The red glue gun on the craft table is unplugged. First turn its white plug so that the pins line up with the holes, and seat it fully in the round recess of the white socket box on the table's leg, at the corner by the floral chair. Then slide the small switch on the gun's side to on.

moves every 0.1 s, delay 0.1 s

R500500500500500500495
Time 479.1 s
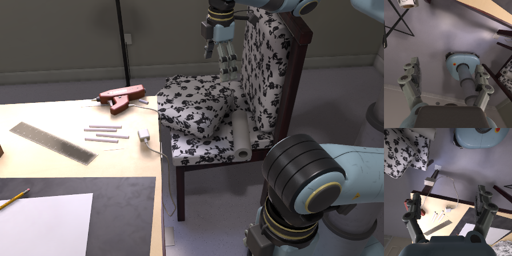C540 R517632469500600499540500408104e577598516 L528628318500600499460501592104e598597348

R496502499499496500500
R488506496499491500487
R478511493498484500500
R470515489496477500485
R464518488495472501500
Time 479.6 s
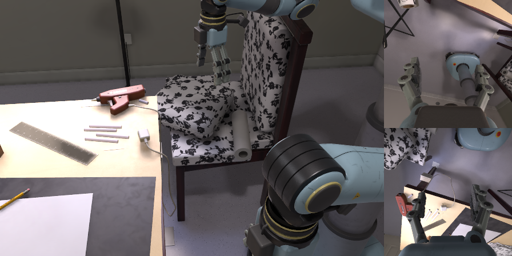C540 R511635467500600497554497416088e575599512 L528629318500600499460501592104e598597348

R460519487495469501484
R459520487495468502500
R459520486495468502484
R459520486496468502500
R459520486496467503500
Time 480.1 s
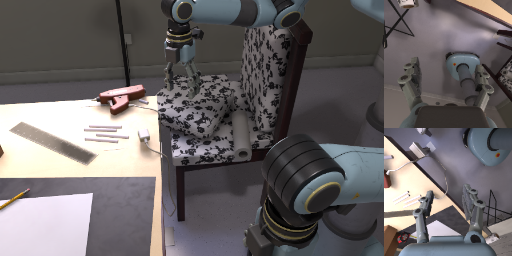C540 R490645461503599489590492457057e562600500 L528629318500600499460501592104e598597348

R460520486495467503500
R461519487495468503500
R462517487495470504500
R465516488496472504500
R472513490497476504500
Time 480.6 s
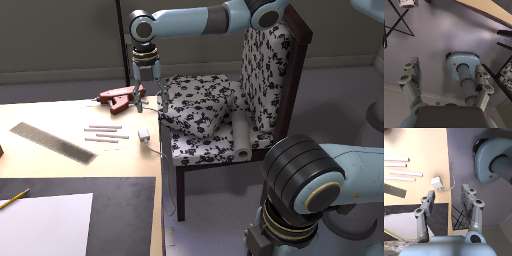C540 R470656454507598483599495512057e545594485 L528629318500600499460501592104e598597348

R480509493498482504500 L501499500
R488505496499489503500
R495501498499496502500
hold
hold
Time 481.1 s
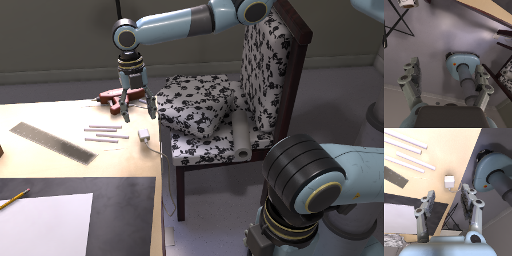C540 R462659451507598482594500534057e535587478 L528628318500600499460501592104e598597348

R501502501
R503511499
R505521497499500501500
R505526495
R504526495
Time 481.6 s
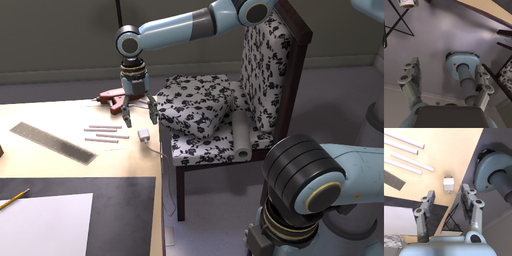C540 R464665451506598481594501534057e535588477 L528628318500600499460501592104e598597348

R502522496
R502517496
R501509498
hold
R500500501
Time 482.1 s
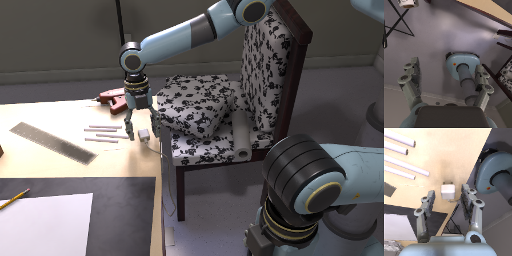C540 R464674449506598481594501534057e533586473 L528628318500600499460501592104e598597348

R501500501500501500460
R500500500500501500460
R500499500500500500460
R500499500500500500460
R501499500500500500470
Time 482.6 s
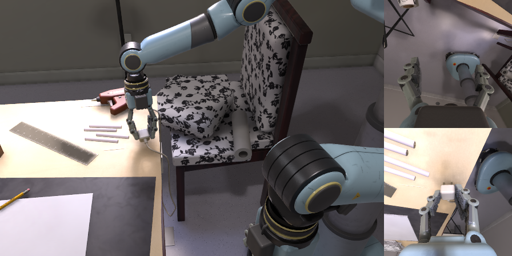C540 R464674449505598481594501533030e533586473 L528628318500600499460501592104e598597348

hold
hold
R500500500
hold
hold
hold
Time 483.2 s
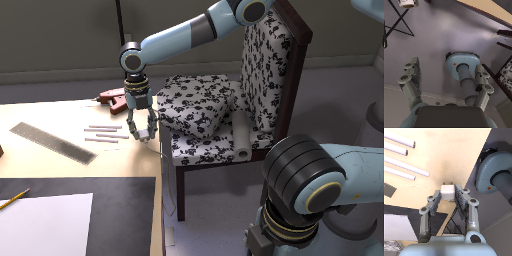C540 R464674449505598481594501533030e533586473 L528628318500600499460501592104e598597348

R501492502504498504500
R503484504509495508500
R509477507514494512500
R514474510517494516500
R519478515519493520500
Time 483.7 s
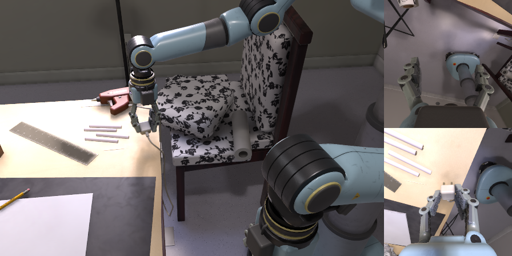C540 R466667451494600495592508540030e543593475 L528628318500600499460501592104e598597348

R522484519520493523500
R525494522520492524500
R526501523520492525500
R528508525520490525500
R529512526520489525500
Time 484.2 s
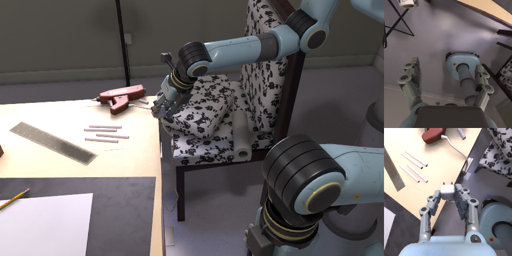C540 R478662461454586524578526557030e574607478 L528628318500600499460501592104e598597348

R528517528519487524500
R526522529519485523500
R523527529518481520500
R519530529517478517500
R514531529515476511500
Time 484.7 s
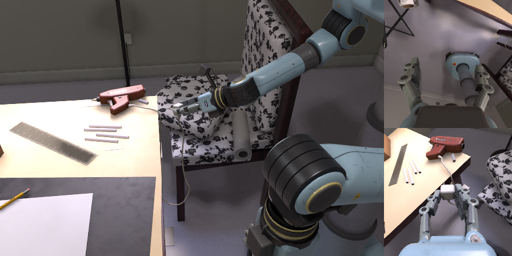C540 R491673476419551530548528583030e602608484 L528628318500600499460500592104e598597348

R510531528514476506500
R505530527513476503500
R498529526512477501500
R491526525512478499500 L500500500
R488520520510482498500
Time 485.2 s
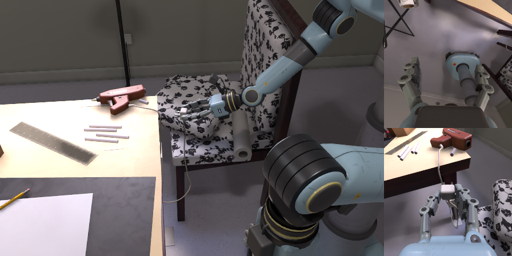C540 R493688490408538504508509599030e598606497 L528628318500600499460501592104e598597348

R491514514507488497500
R495507507504494498500
hold
hold
hold
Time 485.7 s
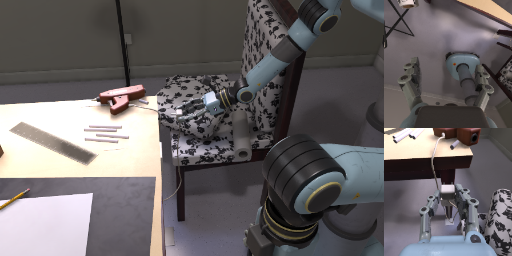C540 R490693495409541494493499600030e588605501 L528628318500600499460501592104e598597348

hold
hold
hold
R500499499
hold
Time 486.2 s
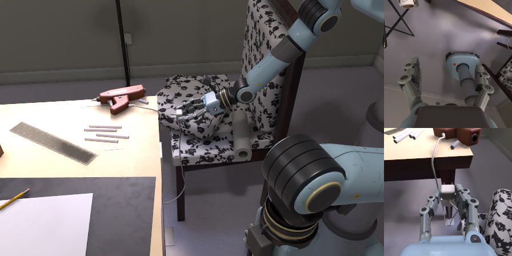C540 R490693495409541494493500600030e589605501 L528628318500600499460501592104e598597348

hold
hold
hold
hold
R501502500e501503501 L500503500e500503500
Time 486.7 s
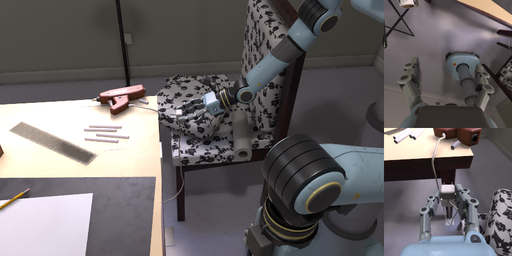C540 R490693495409541494493500600030e589605501 L528628318500600499460501592104e598597348

R501508500e501508501 L500508500e500509500
R501514500e501515501 L501515500e500515500
R500519500e500519500 L501519500e500520500
R500524500e497522498 L500524500e501522500
R500527500e494523496 L500527500e501523501
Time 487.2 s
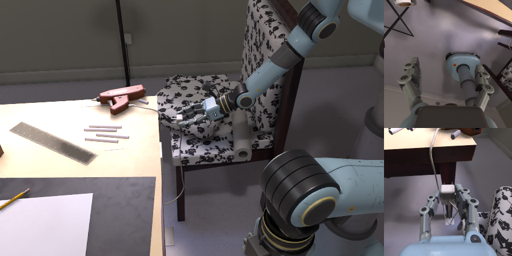C540 R490700495409541494493500600030e589610501 L528635318500600499460501592104e598602348

R500526500e495523497 L500526500e501523501
R500523501e498522499 L501523500e500523500
R501522501e500522501 L501521500e500522500
R500522501e500522501 L501522500e500523500
R500522500e500522501 L500523500e499523500
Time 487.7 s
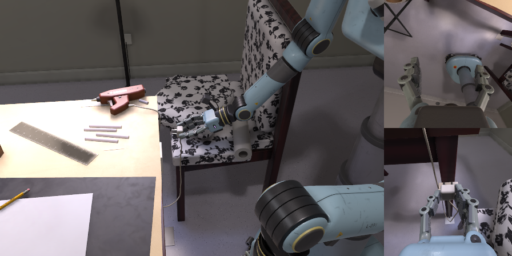C540 R490713495409541494493500600030e587622500 L528648318500600499460501592104e599614348

R500521500e502522502 L500521500e499523500
R500521500e502522502 L500521501e499523500
R501522500e501522501 L500521501e499523500
R501522500e500522500 L500522500e500523500
R500522500e500522500 L500521499e500522499
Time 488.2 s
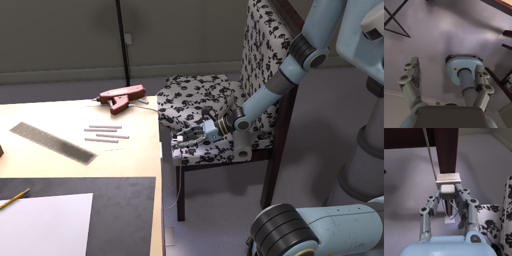C540 R490724495409541494493500600030e587634500 L528660318500600499460501592104e598626348

R500522500e500522500 L501522500e500523500
R500522500e500522500 L500522500e500523500
R500521500e501522501 L500522500e499523500
R500522500e500522501 L500522500e499523500
R500522500e501522501 L500521500e499523500
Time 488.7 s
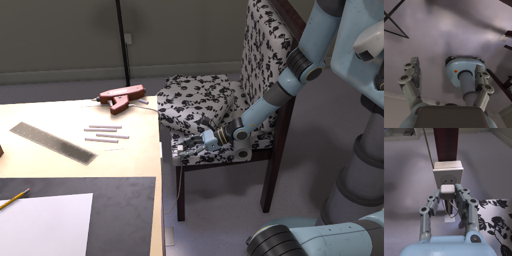C540 R490736495409541494493500600030e587645500 L528671318500600499460501592104e598638348

R500519500e503521503 L500519500e498523499
R500513500e508519506 L500513500e497521499
R500507500e506512505 L500507500e498514499
hold
hold
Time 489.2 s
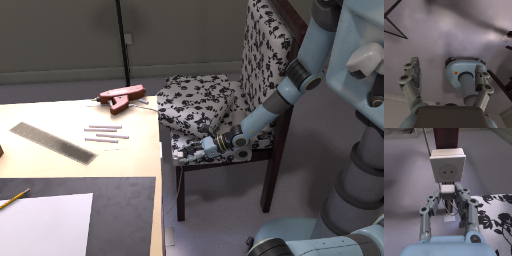C540 R490743495409541494493500600030e589655502 L528678318500600499460501592104e597649348

R500500500
hold
hold
hold
R494500500499499500500
R488500500499498500500
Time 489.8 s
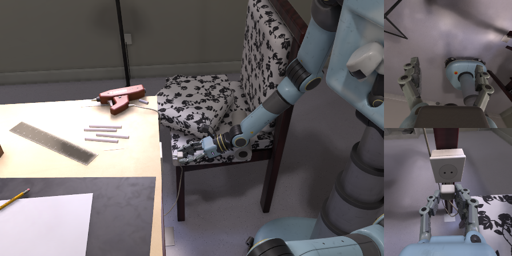C540 R490743495409541494493500600030e589655501 L528678318500600499460501592104e597649348

R484499501500497501500
R487500501500498500500
R492500501500499500500
hold
hold
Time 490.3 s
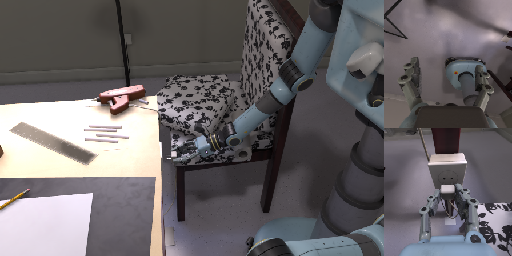C540 R484743495409540490490500599030e582655501 L528678318500600499460501592104e597649348

hold
hold
R496498499
R492497499500500499500
R491498499
R493500499
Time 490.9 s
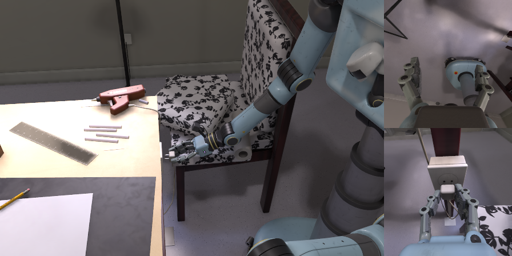C540 R482742495409541490490500599030e581655501 L528678318500600499460501592104e597649348

R493500499
R493499499
hold
hold
R498498500
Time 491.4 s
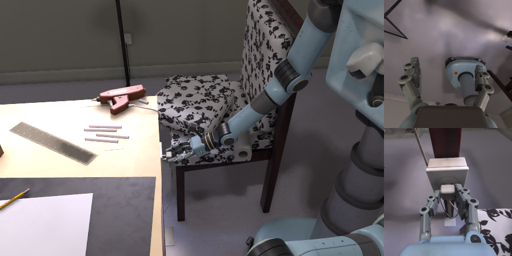C540 R480743495410542490490501599030e579655500 L528678318500600499460501592104e597649348

R497498500
R494498499
R489498499
R486498498
R485498498
R485498498
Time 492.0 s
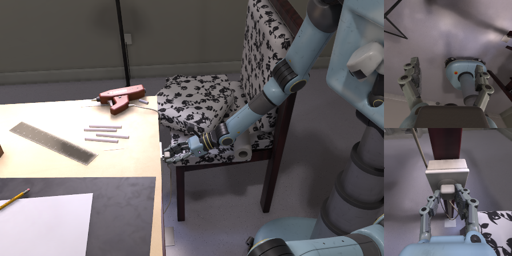C540 R478743494410542490489501599030e576655499 L528678318500600499460501592104e597649348

R481498498
R482498498
hold
R485498498
R486498498
hold
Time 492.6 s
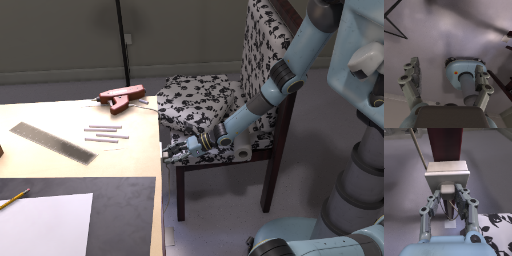C540 R476743494410542490489501599030e574655498 L528678318500600499460500592104e597649348

R490498499
R494498499
R499498499
R502498500
hold
R502498499
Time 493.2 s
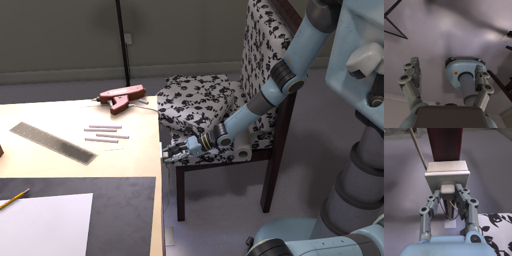C540 R476743494410542490490501599030e575655499 L528679318500600499460501592104e597649348

R503498500
hold
R503498500500500501520
hold
R502499500
hold
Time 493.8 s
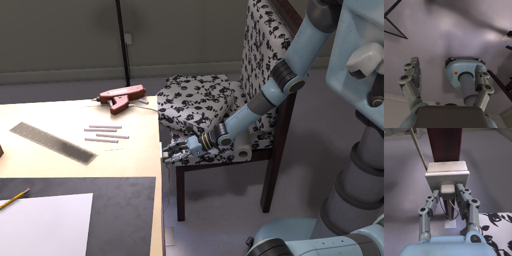C540 R477742494409541490490501599042e576655499 L528679318500600499460501592104e597649348

R501500499
R512499497499501500500
R525498493497503499500
R538496482495502497500
R542492467493499495500
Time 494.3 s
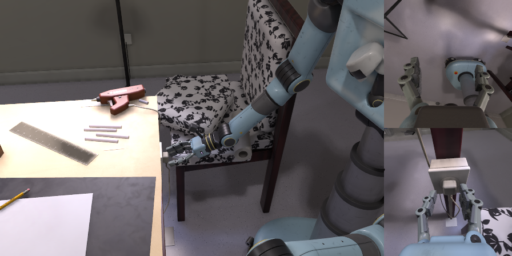C540 R482742493409542491492503600050e582655500 L528679318500600499460501592104e597649348

R533487450492493491500
R520483438492487487500
R508477431493482484500
R503473431494479482500
R500464435496478478500
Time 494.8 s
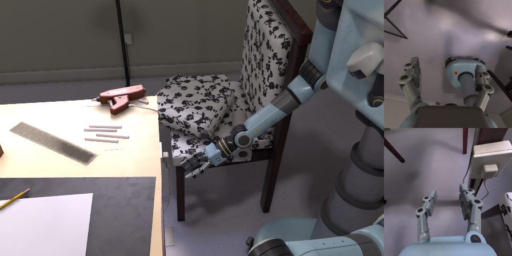C540 R495736468421555473480518596050e599654501 L528679318500600499460501592104e597649348

R500457442498478475503
R500448457502480474500
R501440471506483475503
R499434489510489479500
R495432504513495484500
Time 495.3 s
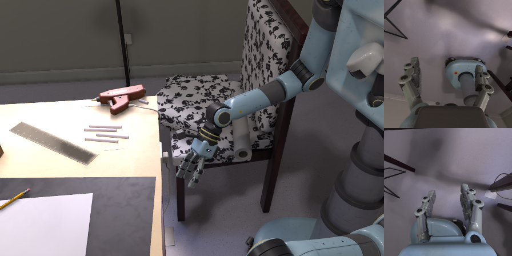C540 R496713442463580453459531586055e589655501 L528679318500600499460501592104e597649348

R489433519515500490500
R484436528516503495503
R476442536516504498500
R467449541516504501500
R457459544514503502500
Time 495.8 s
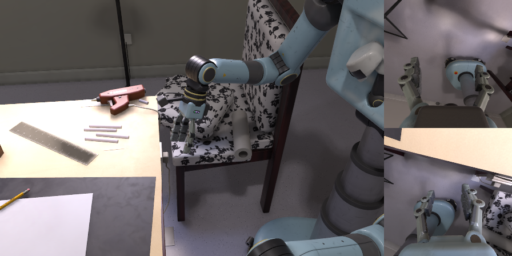C540 R491681451477594474462516591058e568651506 L528679318500600499460501592104e597649348

R449469545512502502503
R444477545510502502500
R442482543509502502500
R442486543508502501500
R443488544508503499500
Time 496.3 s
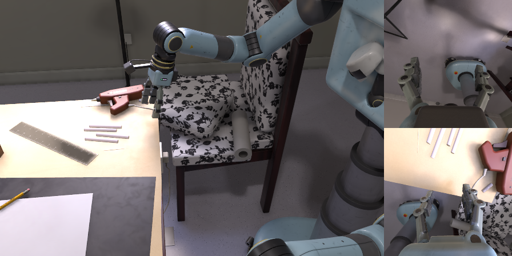C540 R467666473475597493464497593061e546639512 L528679318500600499460501592104e597649348

R447491543507503498500
R453493540507502497500
R464495532506501496500
R475496523505501496500
R487497513
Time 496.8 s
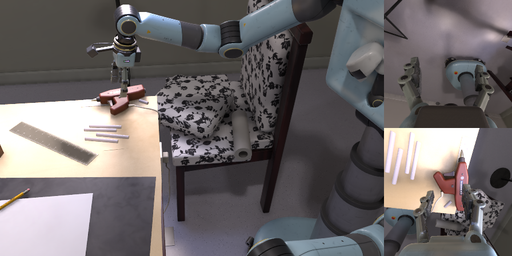C540 R442662492481598504466490593061e528627505 L528679318500600499460501592104e597649348

hold
hold
hold
hold
R500500500
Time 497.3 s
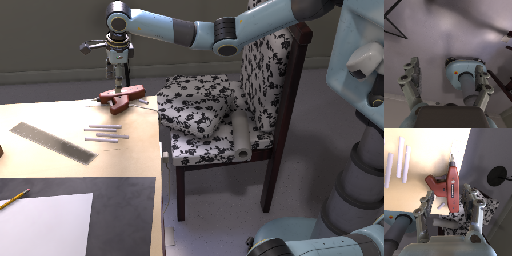C540 R439661496482598506466488593061e525625503 L528679318500600499460501592104e597649348

hold
R500500501
R500500501
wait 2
R500507495500500499460
R500515490501499499460
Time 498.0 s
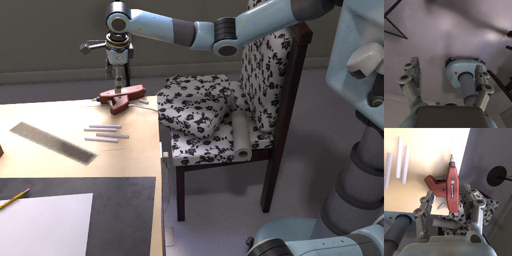C540 R438662496482598507466488593060e525625503 L528679318500600499460501592104e597649348

R500519488501499499460
R501517491501499499460
R500513495500499500465
R500510498
R500509499
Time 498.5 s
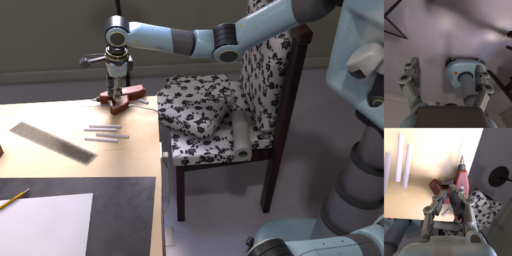C540 R438670491484598507465487593000e525627498 L528679318500600499460501592104e597649348

R500509500
R500510500
R499513500
R498514499
R496514498
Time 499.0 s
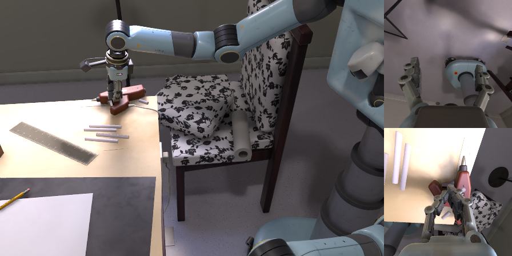C540 R438673491483598508465486593000e525627497 L528678318500600499460500592104e597648348

R494514497
R493514497
R494514497
hold
hold
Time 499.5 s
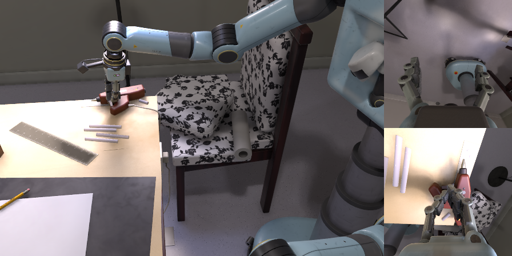C540 R437673491484598509465486593000e523626494 L528678318500600499460500592104e597649348

R498506499
R499498499498500501540
R501488501498500501540
R504479503498500501540
R509470509499500501540
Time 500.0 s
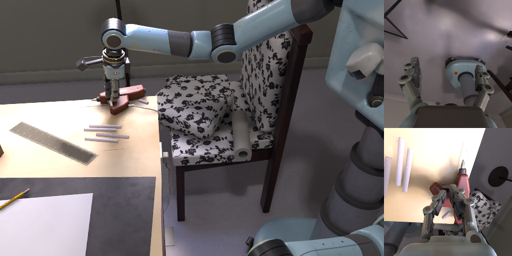C540 R437670491484598508465487593015e524626495 L528679318500600499460501592104e597649348

R512467513500500500540
R511471512500500500540
R509478509499500500540
R505488505499500500540
R502495502
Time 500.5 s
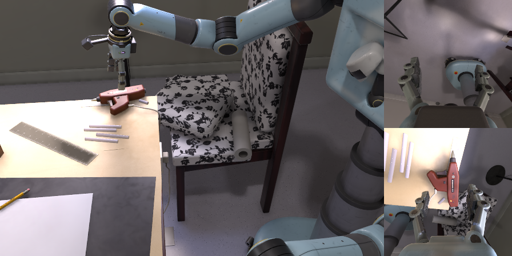C540 R442656496483598507465487593085e526624504 L528679318500600499460501592104e597649348

hold
hold
hold
hold
hold
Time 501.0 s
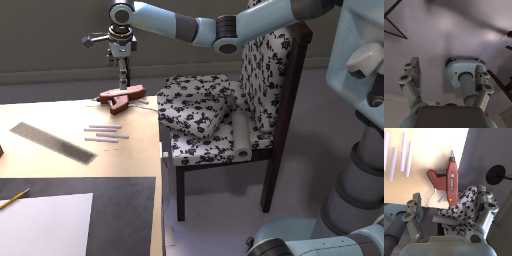C540 R442656496483598507465488593104e526624505 L528678318500600499460501592104e597649348

hold
hold
hold
hold
hold
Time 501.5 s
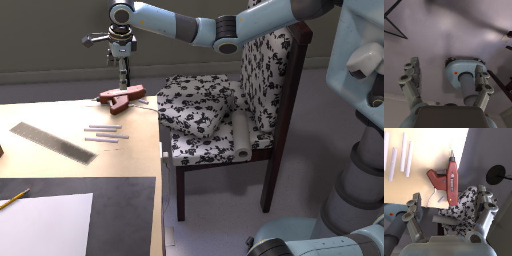C540 R442656496484598507465488593104e526624505 L528679318500600499460501592104e597649348

hold
hold
hold
hold
hold
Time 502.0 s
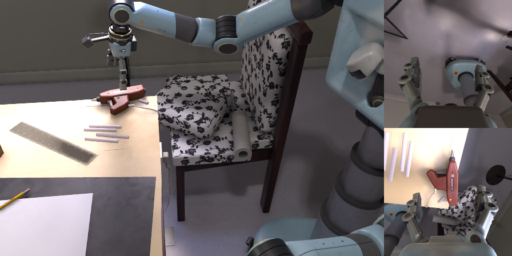C540 R442656496484598507465488593104e526624505 L528679318500600499460501592104e597649348

done
